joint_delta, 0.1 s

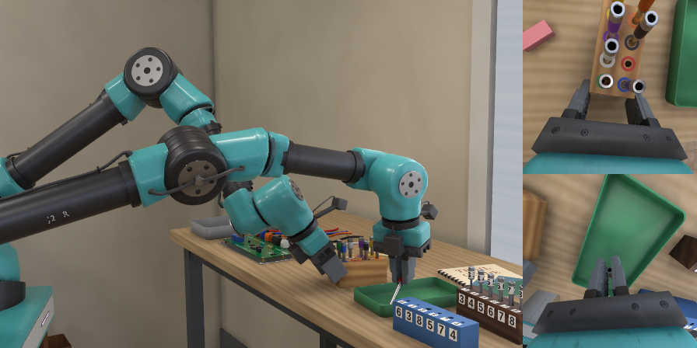R joints -13 73 35 -15 71 147, 862 -93 57, 9 12 -99, 77 -64 -1, 10. L joints -15 52 103 -101 31 112, 752 44 34, 57 10 -82, 17 -99 0, 56. Camera 456 -1365 450, 11 98 -15, 99 -11 -2

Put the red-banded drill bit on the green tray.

R501530460503506495490 L500500500500500500490
